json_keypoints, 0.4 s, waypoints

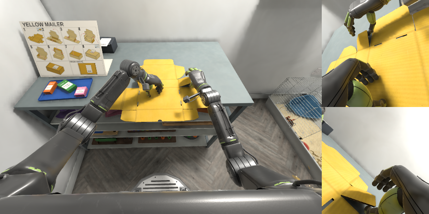R 654 -177 42, 70 7 -71, 68 23 69, 46, tips 15 16 124, 21 78 126, 4 77 125, -12 78 122, -28 80 110. L 569 25 18, 2 4 -100, -50 87 2, 45, tips 15 -16 124, 21 -75 125, 4 -77 125, -12 -78 122, -27 -80 110. Base. Head -1 54. Camera 94 -2 535, 59 -1 -81, -2 -100 0
{"right": {"points": [570.2, -185.7, 127.1, 631.7, -184.8, 19.0, 676.6, -169.3, 64.8], "thumb": [15.4, 16.2, 124.2], "index": [21.1, 77.5, 125.6], "middle": [4.1, 76.9, 125.3], "ring": [-12.4, 78.3, 121.7], "little": [-27.6, 79.7, 109.6]}, "left": {"points": [567.3, 20.7, 137.7, 553.3, 53.4, 18.6, 585.6, -2.5, 17.0], "thumb": [15.1, -16.5, 124.4], "index": [20.7, -74.9, 124.6], "middle": [4.1, -77.3, 125.0], "ring": [-12.4, -77.9, 121.7], "little": [-27.2, -79.9, 109.6]}, "base": [0.0, 0.0, 0.000], "head": [-0.019, 0.937]}

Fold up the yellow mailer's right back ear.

{"right": {"points": [593.5, -155.4, 170.6, 641.2, -149.8, 55.8, 689.6, -129.5, 95.9], "thumb": [15.3, 16.2, 124.2], "index": [21.1, 78.1, 125.6], "middle": [4.1, 77.0, 125.4], "ring": [-12.4, 78.4, 121.7], "little": [-27.6, 79.6, 109.6]}, "left": {"points": [567.3, 21.1, 126.8, 551.0, 57.3, 8.7, 584.4, -0.7, 5.3], "thumb": [14.9, -16.3, 124.4], "index": [20.7, -78.5, 125.6], "middle": [4.1, -77.9, 125.2], "ring": [-12.4, -77.7, 121.7], "little": [-27.2, -80.2, 109.6]}, "base": [0.2, 0.1, 0.000]}
